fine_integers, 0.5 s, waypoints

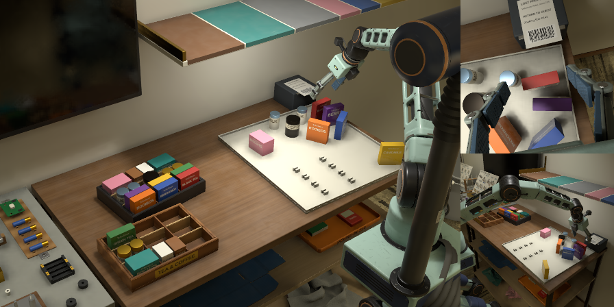R 702 -348 133, 50 1 -86, 4 -100 1, 96. Base. Camera -628 1072 1163, 66 -50 -56, -59 -81 3
70192,-34757,13305,30316,674,8163,9639,0,0,0

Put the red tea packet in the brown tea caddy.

71253,-34849,9209,30323,451,8323,9640,-32,-27,0
